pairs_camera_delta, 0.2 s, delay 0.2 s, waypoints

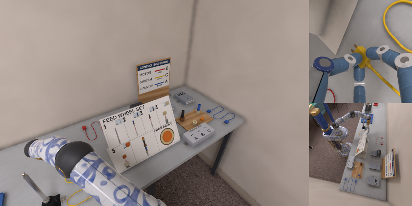R -334 296 777, 57 45 69, -67 73 8, 13, tips 0 -6 144, 18 8 145, -17 7 146. Base. Head -33 35. Camera 1527, 0 -82 -57

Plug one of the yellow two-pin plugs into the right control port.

position x=+0 y=-31 z=-22 grip=-12 thumb thumb_x=+0 thumb_y=+10 thumb_z=-5 index index_x=-26 index_y=-9 index_z=-16 middle middle_x=+27 middle_y=-9 middle_z=-17 | base forward=+0 left=+0 turn_left=+0.0
